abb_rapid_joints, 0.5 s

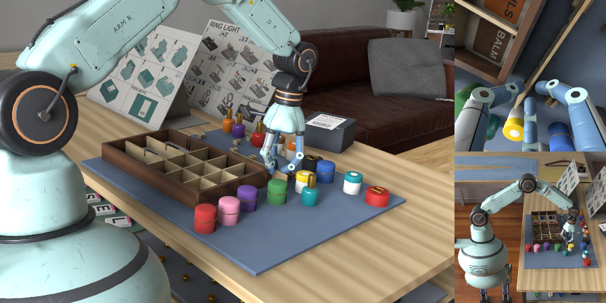R joints 86 50 78 12 58 -7, 1 -583 44, -1 9 -100, 5 -99 -9, 17, tips 0 -17 147, 14 9 146, -14 9 146. Torso joints 188. Base. Camera -789 271 518, 70 -62 -36, -64 -76 6
MoveAbsJ [86.5,50.1,77.7,12.3,57.6,-6.8], vmax, fine, tool0;
g_MoveTo 17.0;
Set_thumb [0.0,-16.5,147.1];
Set_index [14.2,8.5,146.3];
Set_middle [-14.1,8.5,146.2];
Set_torso [188.5];
Set_base [0.0,0.0,0.0];

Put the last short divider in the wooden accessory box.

MoveAbsJ [86.4,50.6,77.7,12.4,57.1,-6.8], vmax, fine, tool0;
g_MoveTo 3.0;
Set_thumb [0.0,-12.2,146.3];
Set_index [7.8,4.3,146.5];
Set_middle [-7.5,4.1,146.4];
Set_base [0.0,-0.2,0.0];
